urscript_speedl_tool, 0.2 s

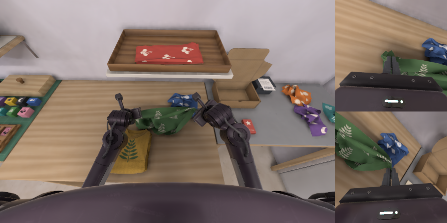R 151 518 362, -8 78 63, 69 -41 60, 3. L -179 568 392, 0 74 67, 98 -13 15, 2. Base. Head 0 55. Camera 1489, 0 82 57, 100 0 0

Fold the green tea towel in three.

speedl(in_tool([0.004, 0.047, -0.035, -0.08, 0.07, -0.07]), a=5) # right
rq_move(255) # right
speedl(in_tool([0.007, -0.022, -0.101, -0.01, 0.00, -0.11]), a=5) # left
rq_move(247) # left
set_base([0.000, 0.000, 0.00])
set_head([0.00, 0.00])
